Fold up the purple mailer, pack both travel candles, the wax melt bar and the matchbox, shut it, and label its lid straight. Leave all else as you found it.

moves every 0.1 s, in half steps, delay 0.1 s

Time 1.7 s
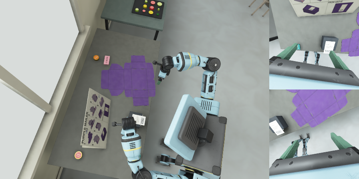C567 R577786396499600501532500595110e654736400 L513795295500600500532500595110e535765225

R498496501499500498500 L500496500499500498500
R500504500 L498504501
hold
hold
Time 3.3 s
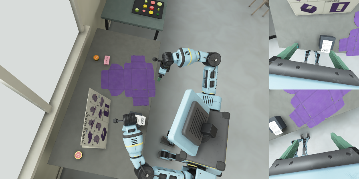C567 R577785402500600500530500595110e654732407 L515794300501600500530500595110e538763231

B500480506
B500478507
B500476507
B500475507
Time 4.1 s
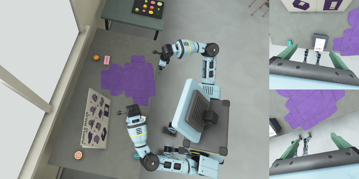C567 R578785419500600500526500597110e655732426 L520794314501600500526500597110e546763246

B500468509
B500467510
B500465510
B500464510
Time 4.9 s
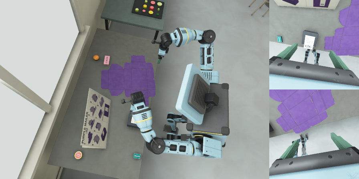C567 R577784443500600500520500598110e654732455 L527794335501600500520500598110e557763268

B500460512
B500460512
B500460512
B501460512
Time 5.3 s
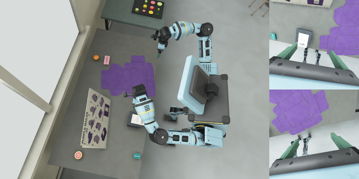C567 R577785457500600500516500599110e652732471 L530794347501600500517500599110e562763281

B501460512
B500460512
B500460512
B500460512
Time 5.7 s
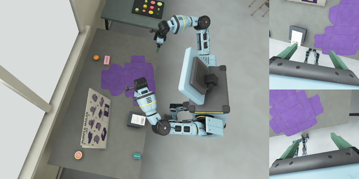C567 R575785471500600500512500599110e650732488 L532794359501600500513500599110e567763294

B501460512
B501460511
B500461511
B500461511
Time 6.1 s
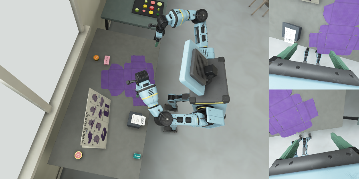C567 R573785485500600500509500600110e648732504 L534794372501600500509500600110e571763308

B500462511
B500463511
B501464511
B501465511
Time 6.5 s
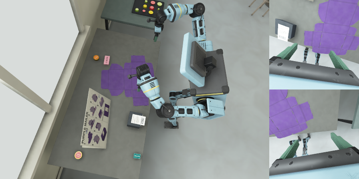C567 R571785498500600500505500600110e645732520 L536794384501600500506500600110e575763321

B500466510
B500467510
B500468509
B500469509
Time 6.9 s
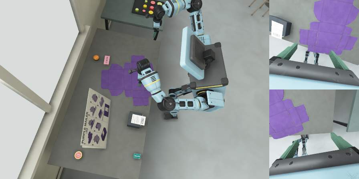C567 R568785510500600500502500600110e641732534 L537794394501600500503500600110e578763333

B500470509
B500472508
B500474508
B500475507
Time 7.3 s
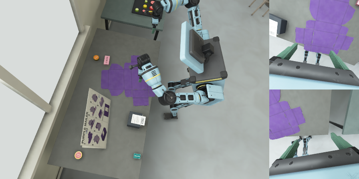C567 R566785520500600500500500600110e638732546 L538794403501600500500500600110e581763344

B500477507
B501479506
B501480506
B500481506
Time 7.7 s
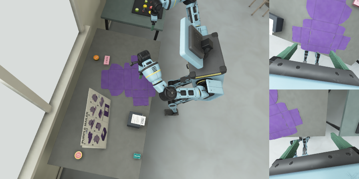C567 R564785527500600500498500600110e636732556 L538794410501600500498500600110e582763352

B500484505
B500486504
B500488503
B500489503
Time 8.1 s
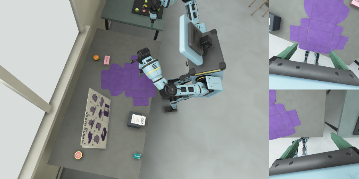C567 R563785532500600500496500600110e634732562 L538794415501600500497500600110e583763358

B500491503
B500493502
B500496501
B500498501
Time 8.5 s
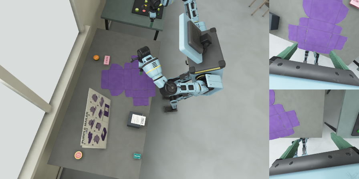C567 R562785535500600500495500600110e632732566 L538794418501600500496500600110e584763361

hold
hold
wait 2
L501500502
L502502506503496500500
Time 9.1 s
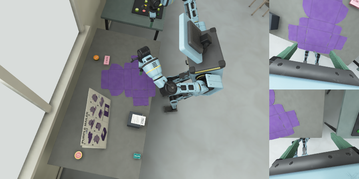C567 R562785535500600500495500600110e632732566 L538794418501600500496500600110e584763361

L501504512506494498500
L501506516508492497500
L505506521510490498500e500500500
L507508527514486495500e501500494
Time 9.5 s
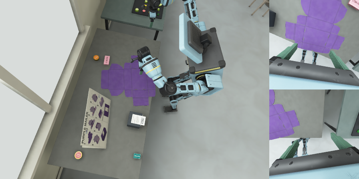C567 R562785535500600500495500600110e632732566 L539795421502600504491496599110e584764362

L506508530515484494500e499504496
L510510535517482493500e499508496
L510506539520478491500e499504496
L511504544524474488500e498502494
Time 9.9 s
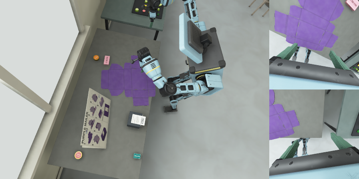C567 R562785535500600500495500600110e632732566 L541797428505598517478485596110e584765361

L513504547524472486500e499506496
L516502550525468483500e498512497
L516498555526466477500e499508498
L517496556528464473500e499510496
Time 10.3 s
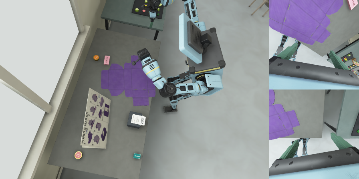C567 R562785535500600500495500600110e632732566 L544797438511593536454473584110e584766360

L516490557530460469500e498510497
L516488557529458465500e500514493
L514480558528456460500e499510496
L513480557528454453500e498514497
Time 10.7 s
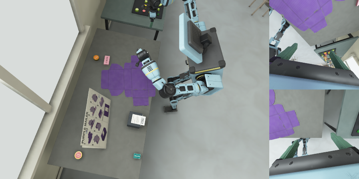C567 R562785535500600500495500600110e632732566 L548795451518579559425473560110e583768360

L510470556529454448500e499512496
L505468553529454443500e499512496
L500464549530452438500e500512493
L495466545528450432500e502514489
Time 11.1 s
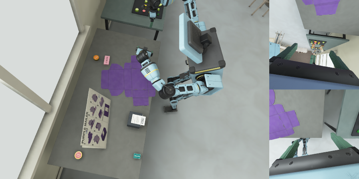C567 R562785535500600500495500600110e632732566 L549789463521556580403501525110e583770359

L488462538527452427500e500514493
L479464532528454422500e501516492
L470468526527454417500e501516492
L463468521527456413500e501514494
